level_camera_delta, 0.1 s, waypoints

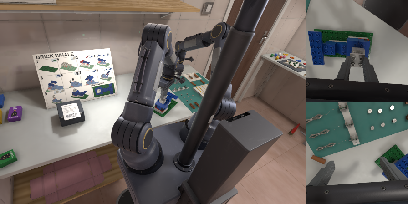R 235 629 1057, 0 100 0, 25 0 -97, 97. L 150 630 840, 0 100 0, -59 0 -81, 25. Base. Camera 1551, 9 63 77, 99 -13 0

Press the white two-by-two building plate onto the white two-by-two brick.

R500500500 L500502498500500500487 B500500500
